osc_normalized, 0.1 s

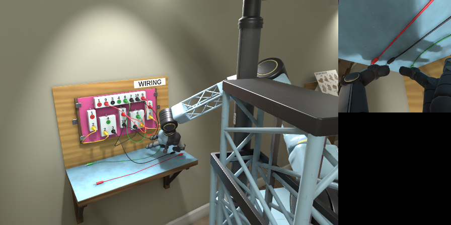R -187 781 781, 13 57 -81, -91 40 14, 21, tips 0 -24 157, 30 125 157, 0 21 160, -30 122 160. Base. Camera -369 -365 1342, 15 95 -29, 99 -16 -1

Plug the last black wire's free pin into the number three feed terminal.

[0.017, -0.003, -0.003, 0.003, 0.006, -0.108, 0.72, 0.000, 0.000, 0.000, 0.000, 0.000, 0.000, 0.000, 0.000, 0.000, 0.000, 0.000, 0.000, 0.000, 0.000, 0.000]
